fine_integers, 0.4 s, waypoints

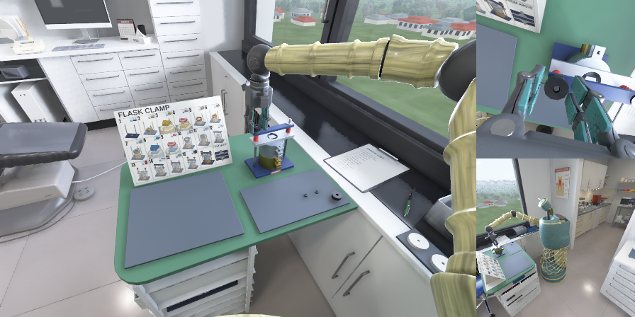R 826 -141 228, 0 0 -100, 25 -97 0, 44. Base. Head -5 40. Camera 135 -8 654, 76 -7 -64, -9 -100 0
82627,-14075,22841,-31148,-3890,15,4414,0,0,0,-907,7002

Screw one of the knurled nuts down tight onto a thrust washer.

82623,-14102,22841,-31364,-1023,22,2368,9,4,-1,-927,6997
